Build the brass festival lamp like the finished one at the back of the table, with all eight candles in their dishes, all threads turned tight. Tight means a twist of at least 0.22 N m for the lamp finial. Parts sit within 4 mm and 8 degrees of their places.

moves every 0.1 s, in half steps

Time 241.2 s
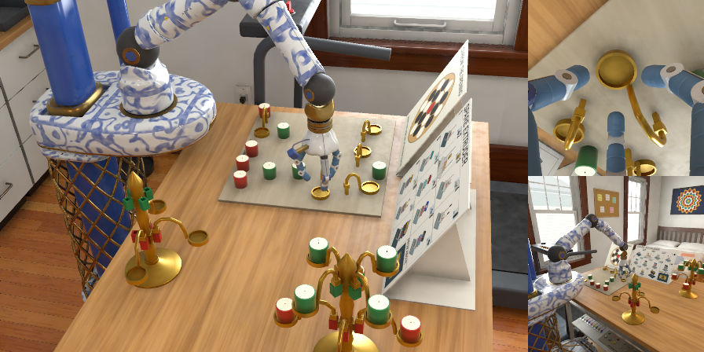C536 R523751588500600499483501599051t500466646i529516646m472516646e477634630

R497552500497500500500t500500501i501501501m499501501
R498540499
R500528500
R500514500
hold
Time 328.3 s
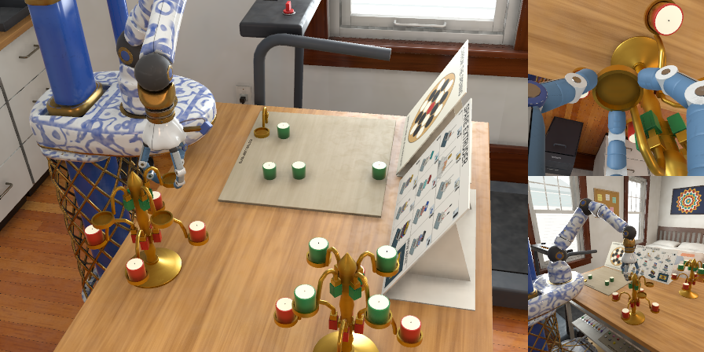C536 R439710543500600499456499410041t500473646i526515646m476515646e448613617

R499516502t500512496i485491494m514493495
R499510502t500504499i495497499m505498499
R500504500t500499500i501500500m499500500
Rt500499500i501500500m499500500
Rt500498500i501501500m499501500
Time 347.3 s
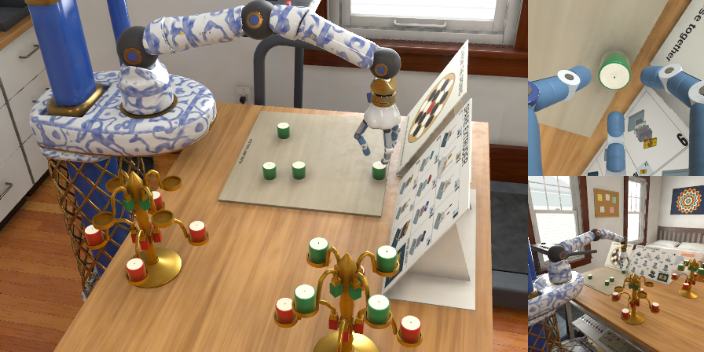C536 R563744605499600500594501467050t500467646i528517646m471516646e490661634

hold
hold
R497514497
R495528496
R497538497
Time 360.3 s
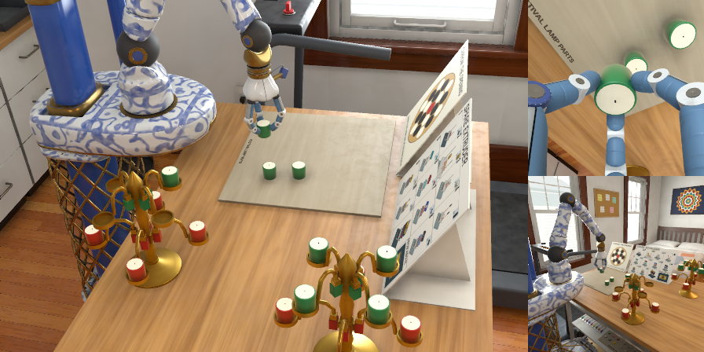C536 R488726617501600501529500404032t500476646i520512646m479512646e442603648

R465438387499518502500
R464442386499518502500
R459446385499518502500
R456448385499518502500e502504476
R454452385499520502500
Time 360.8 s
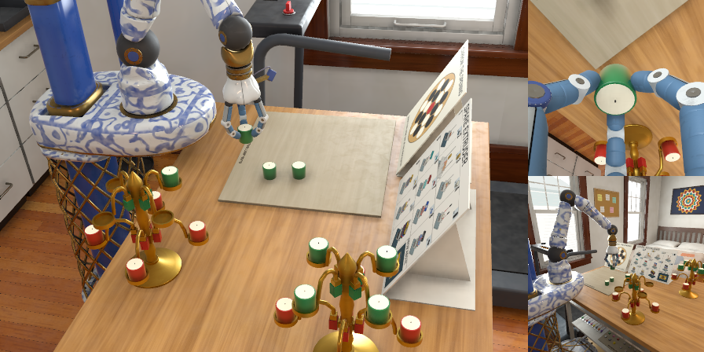C536 R478712590501600501514501401032t500476646i520512646m479512646e437601640

R451458386499520502500
R446464385499518502500
R442468387499518502500
R441472385497518500500
R438476386497518500500
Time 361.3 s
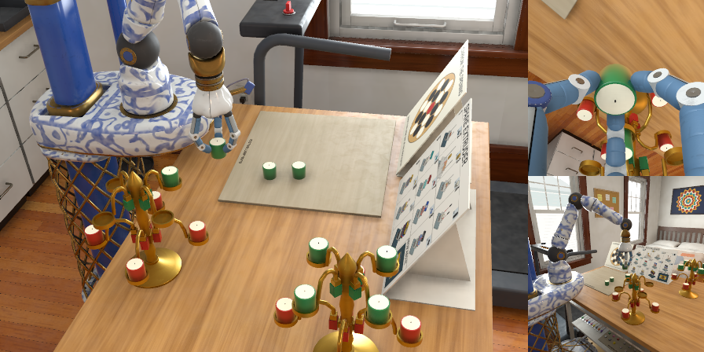C536 R463701557500600501495501400032t500476646i520512646m479512646e442606628

R435480386499518502500
R435480386499518502500
R437482387497518500500
R437482390497518500500t500510496i490492495
R439486397498518499500
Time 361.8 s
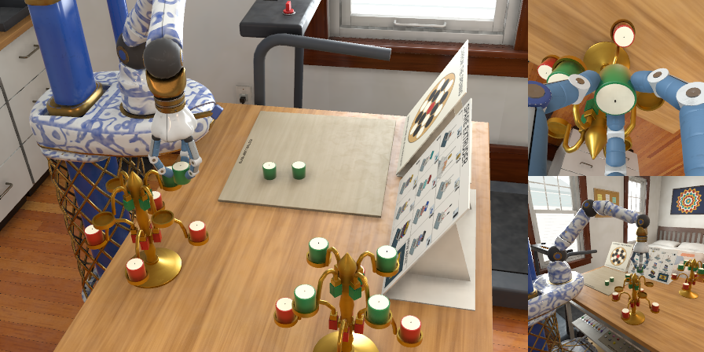C536 R448696529500600501480501402032t500476646i520512646m479512646e444617606

R450504416498514499500
R463524437497510500500
R482534465
R493534487
R498522499t500508497i491493496m508495497
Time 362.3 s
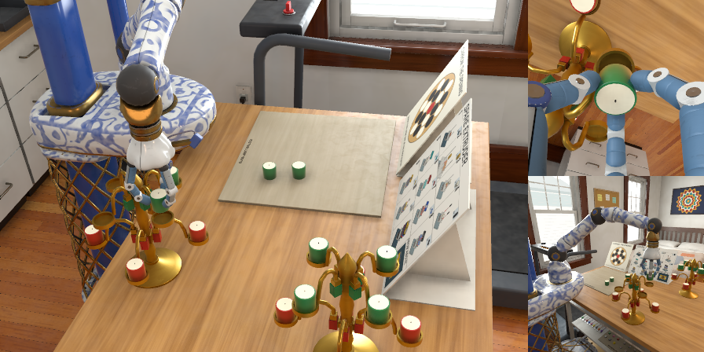C536 R438700512500600500471500404032t500476646i520511646m480512646e441626592

R502506501500500500500t500507498i492494497m506496498
R502500501
hold
R500502500
R500510500502500501500
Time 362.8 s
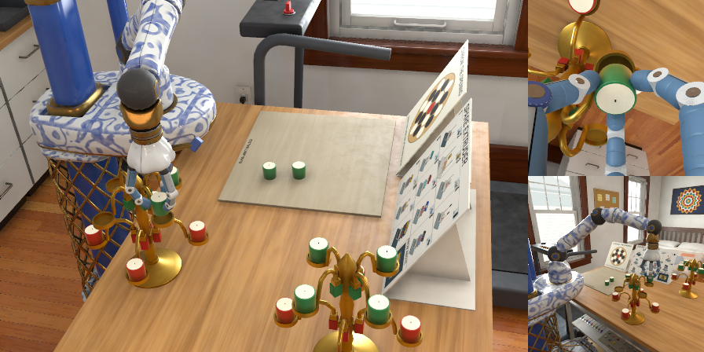C536 R438702512500600500471500404032t500476647i521512647m479512646e441627592

R500520500506500502500
R500522500
R498518499
R499514502
R500510500t500505498i494496498m505496498e507506498
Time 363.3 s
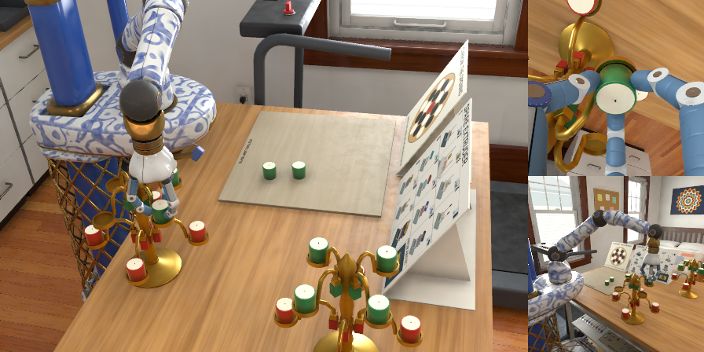C536 R438708512499600503471503404032t500476647i521512647m479512646e442629590

R500506500t500502499i498499499m502499499e507506498
Rt500499500i501500500m499500500
Rt500499500i501500500m499501500
Rt500498500i501501500m498501500
Rt500498500i502501500m498501500
Rt500495500i506503500m495503500
Rt500494500i506503500m495503500
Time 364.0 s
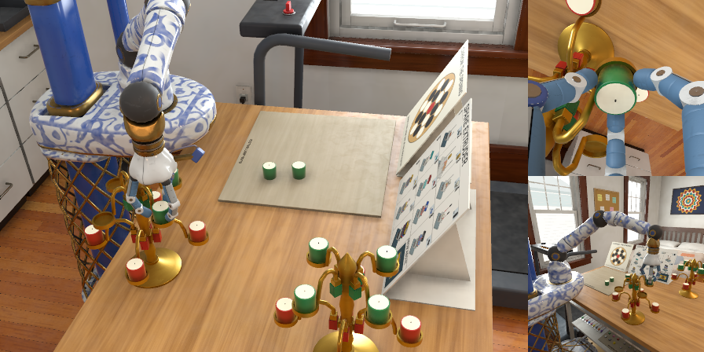C536 R438708512499600503471503404040t500472647i524514647m476514647e443630590

hold
hold
hold
hold
R503476497
R509454495
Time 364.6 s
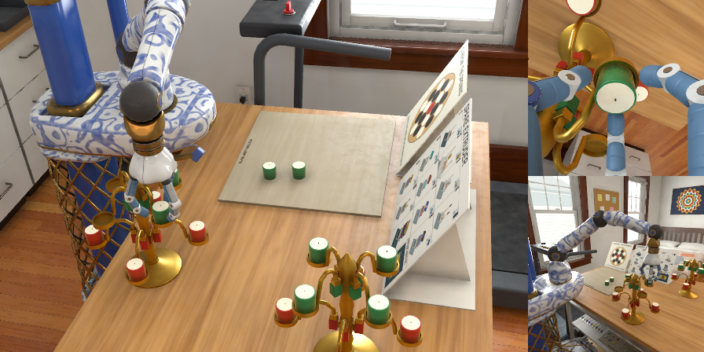C536 R438708512499600503471503404049t500467647i528516647m472516647e442630590

R528446491497500497500
R549454496494500498500
R565490534496498499500
R571526578498496499500
R571544603500496500500
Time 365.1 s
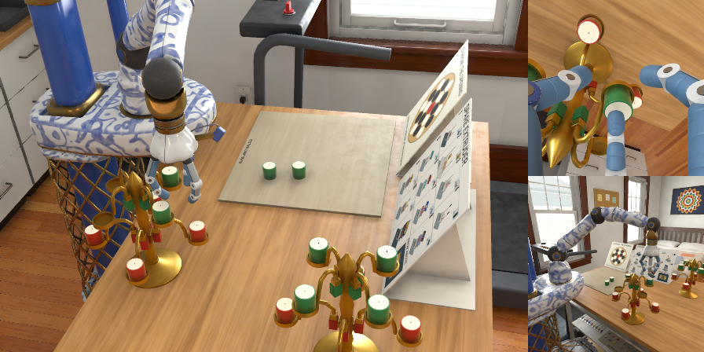C536 R451701518500600500473500404049t500467647i529516647m472516647e447624598

R568548607500496500500
R569550605500496500500
R569550605502496501500e529478569
R570548605502496501500e527484565
R571548603501496498500e522488562
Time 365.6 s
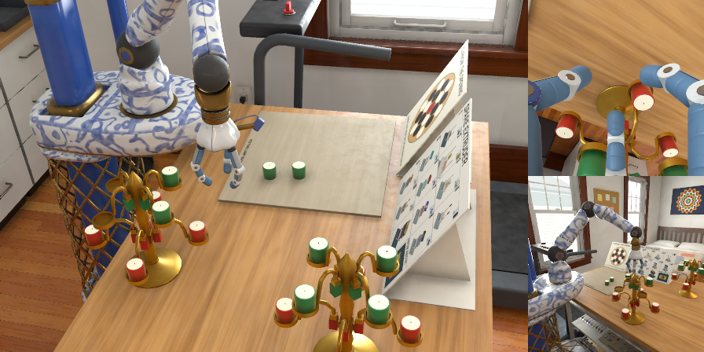C536 R469714547500600500476499403049t500467647i529516647m472516647e454616618

R569548605501496498500
R569548605502496501500
R569548605502496501500
R569548605501496498500
R568548604501496498500
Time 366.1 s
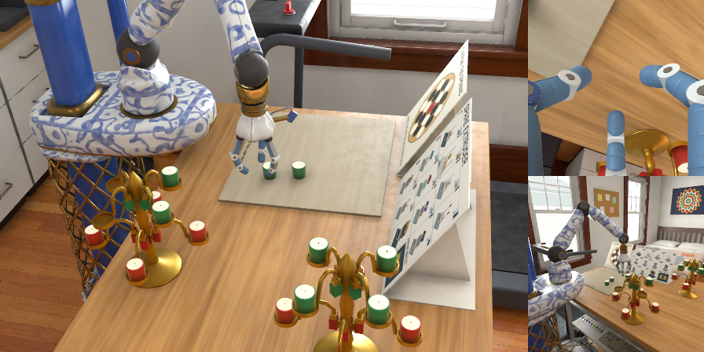C536 R486726572499600500479500402049t500467647i529516647m472516647e460615633

R571548603500496500500
R569548602500496500500
R565546598501496498500
R556540586501496498500
R547532569501496498500
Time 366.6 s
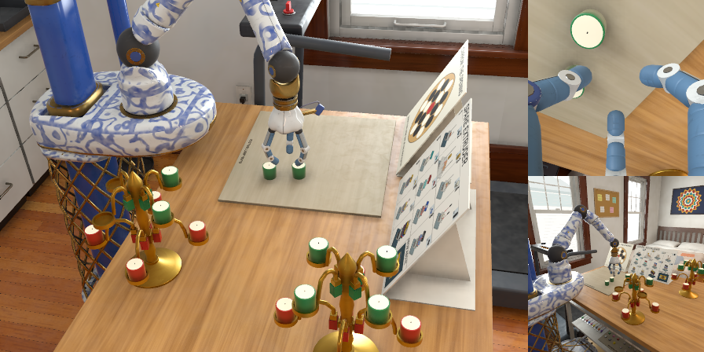C536 R505740601499600500483500401049t500467647i529516647m472516647e468620646

R535524552
R524516534
R512508517
R503502505
hold
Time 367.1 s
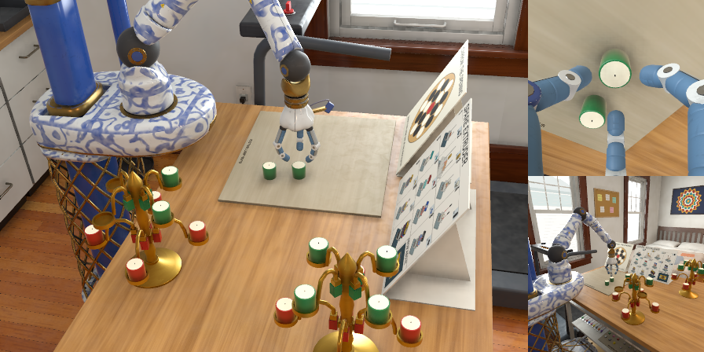C536 R510744609500600500484500401049t500467647i529516647m472516647e470623649

hold
hold
hold
R500514500
R500530500
R500540500
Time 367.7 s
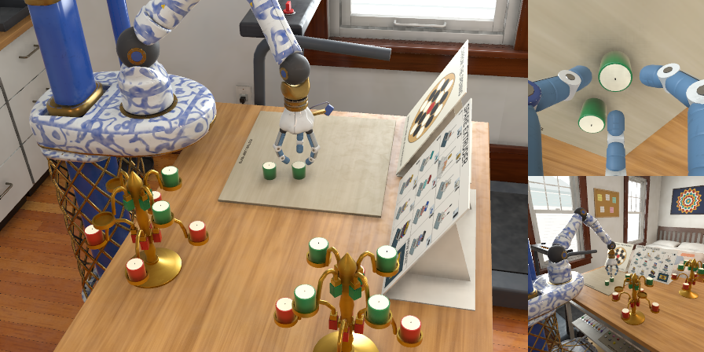C536 R510747609500600500484500401049t500467647i529516647m472516647e472624648

R499542502t500504500i496498500m502499500
R499534502t500506500i494497500m504498500
R499524502t500506500m504498500
Rt500506500i494497499m504498500
R500504500t500506500i494497499m504498500
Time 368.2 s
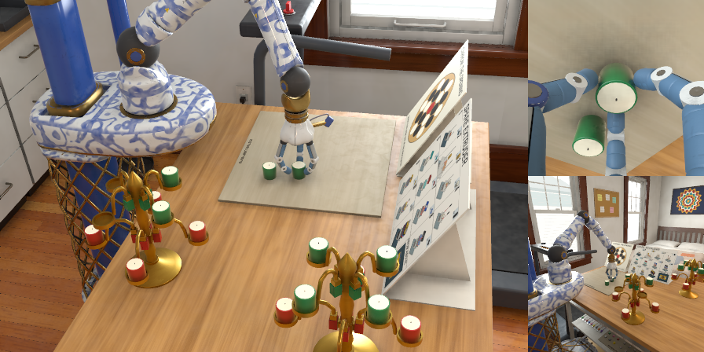C536 R510754610500600500484500401038t500474647i523513647m476514647e475628647

Rt500506500m504498500
Rt500500499i500499500m504497500
Rt500503499i497498499m503498499
Rt500507497i492495497m506496497
Rt500509497i490494496m507496497
Rm507496497
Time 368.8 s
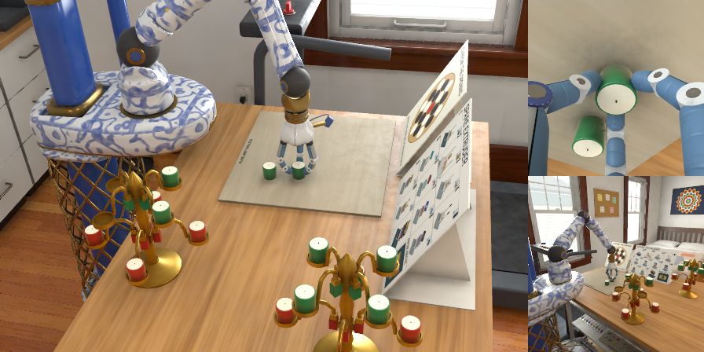C536 R510755610500600500484500401032t500477647i520512647m478512647e475628646

R500496500
R500476500i492494496e493490515
R498452499500498500500e481476521
R488428496500496500500e463458517
R473416489500494500500e450446508
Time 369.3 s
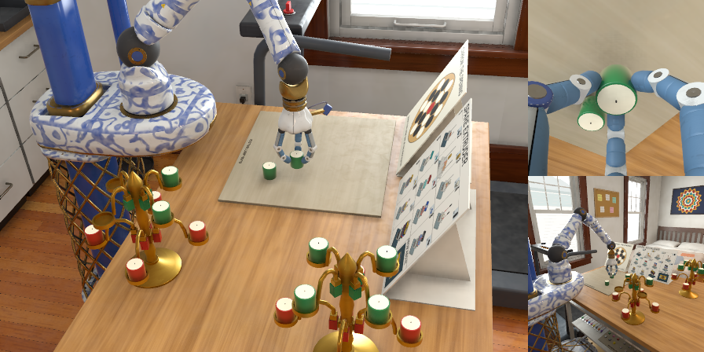C536 R508743609500600500486500401032t500477647i520512647m478512647e471623649

R437424473499486502500t500509497i490493496m509495496e437440493
R405440459499478502500i489493495m510495496e428440475
R385450451502474501500t500510496i488492494m511494495e423442468
R381452450502474501500
R381454450500474503500
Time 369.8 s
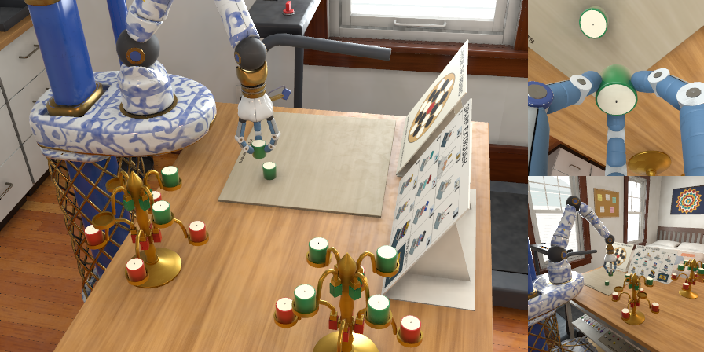C536 R482728598501600500506500400032t500477647i520512647m479512646e451607644

R381452450500474503500i489492495
R381452450499474502500
R379452449499474502500
R381454450500472503500
R382454449500472503500
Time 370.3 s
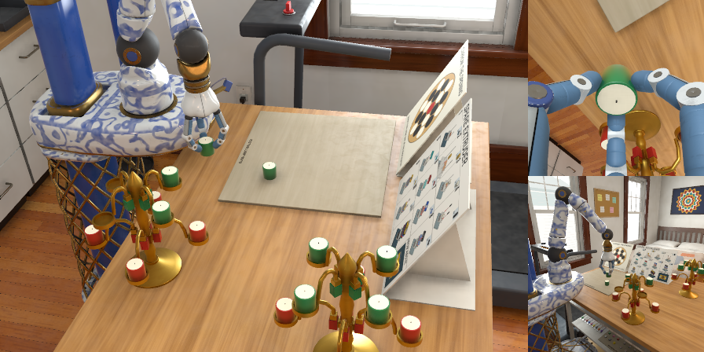C536 R454716586501600500528500404032t500477647i520512647m479512646e427598639

R382454446500474503500
R383454441499474504500
R388458432499472504500
R395464420499472502500
R405472408499472502500
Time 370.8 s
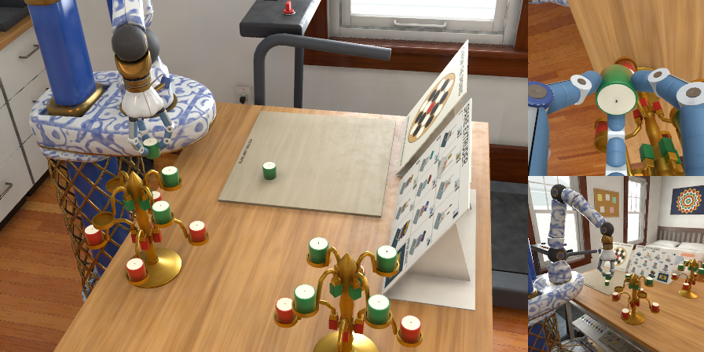C536 R425705569501600501551500414032t500477647i520512647m479512646e418597636

R415480401499472504500
R435488406499476504500
R453494418499480502500
R469498436497486500500
R480500455497492500500
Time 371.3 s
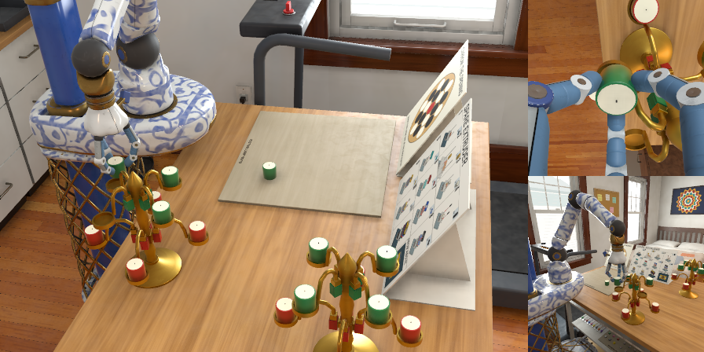C536 R409702546500600500568500426032t500477647i520512647m479512646e428604618

R490500477499496502500
R496500492t500508497i490493496m508495497
Rt500507497i492494496m506496497
hold
R500502500498500499500m507496497
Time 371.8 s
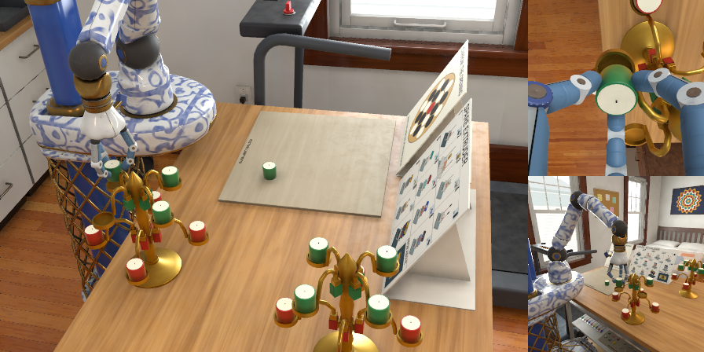C536 R408702544500600500568500427032t500477647i521512647m479513646e429606615

R497510503498500496500
R496518505499500494500
R497520503498500496500
R497518500
R499514502
